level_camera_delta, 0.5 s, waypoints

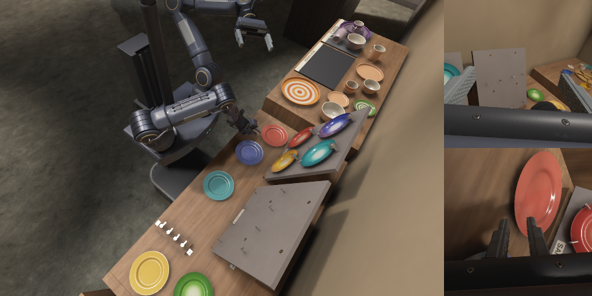R 290 1088 762, 73 67 8, 67 -74 7, 22. L 158 487 735, 15 10 -98, -97 -18 -17, 110. Base. Camera 1147, 6 86 51, 100 -6 0

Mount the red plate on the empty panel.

R548534505500500500500 L500500500 B500500500
